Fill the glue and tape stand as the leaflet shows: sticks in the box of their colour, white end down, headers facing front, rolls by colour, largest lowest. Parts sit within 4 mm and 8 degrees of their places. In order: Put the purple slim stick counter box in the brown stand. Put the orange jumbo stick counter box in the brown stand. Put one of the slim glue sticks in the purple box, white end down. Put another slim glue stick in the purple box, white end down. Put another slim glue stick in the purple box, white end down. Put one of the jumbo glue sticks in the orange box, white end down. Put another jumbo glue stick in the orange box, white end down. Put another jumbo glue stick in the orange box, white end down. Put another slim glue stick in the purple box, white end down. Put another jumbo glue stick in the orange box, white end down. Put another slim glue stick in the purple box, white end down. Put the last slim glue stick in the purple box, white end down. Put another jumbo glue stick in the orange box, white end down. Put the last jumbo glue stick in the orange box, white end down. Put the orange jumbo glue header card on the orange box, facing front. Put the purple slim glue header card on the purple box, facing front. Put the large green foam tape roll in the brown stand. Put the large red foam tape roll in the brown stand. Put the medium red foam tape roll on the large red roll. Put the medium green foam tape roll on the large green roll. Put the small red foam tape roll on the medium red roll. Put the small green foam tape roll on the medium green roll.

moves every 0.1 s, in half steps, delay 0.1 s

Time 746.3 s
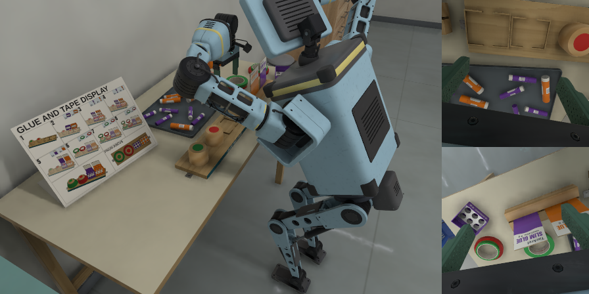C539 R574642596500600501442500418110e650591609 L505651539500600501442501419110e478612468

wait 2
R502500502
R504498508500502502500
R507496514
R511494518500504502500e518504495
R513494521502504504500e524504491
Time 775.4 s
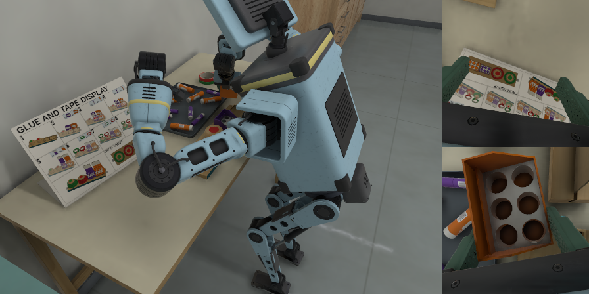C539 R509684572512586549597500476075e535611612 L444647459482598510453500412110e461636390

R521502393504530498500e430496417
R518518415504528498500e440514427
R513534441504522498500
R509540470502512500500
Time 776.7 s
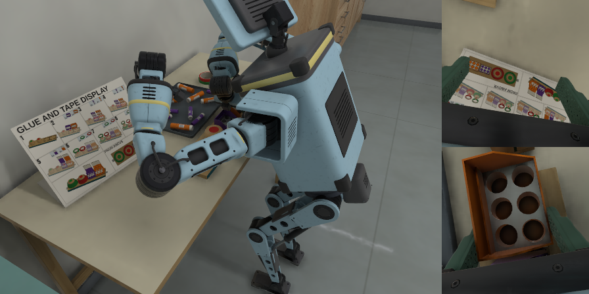C539 R514693550530582549588495454075e515616590 L444647459482598510453500412110e461636390

R498506498502500498500
R494504496500500498500
R494502498500500500500
R498502500500500504500
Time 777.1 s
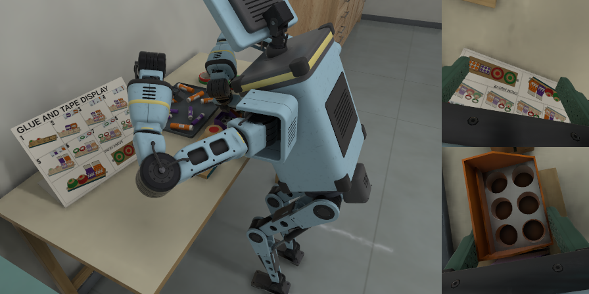C539 R513694550533581549588493453075e514618589 L444647459482598510453500412110e461636390

R500504500498500508500
R502506500496500510500
R504504500498500510500
R504504502498500508500
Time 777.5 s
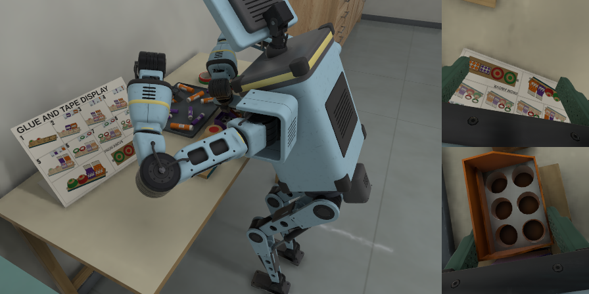C539 R513695550529583548588497453075e515618590 L444647459482598510453500412110e461636390

R502502500
hold
hold
R500500500
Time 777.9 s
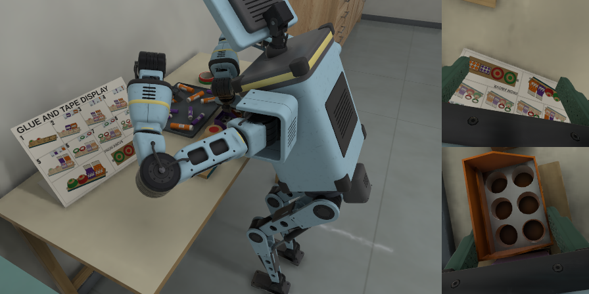C539 R514696550526584548589500453075e515617591 L444647459482598510453500412110e461636390

hold
R500504500
R502506500
hold
R500502500500500500510
hold
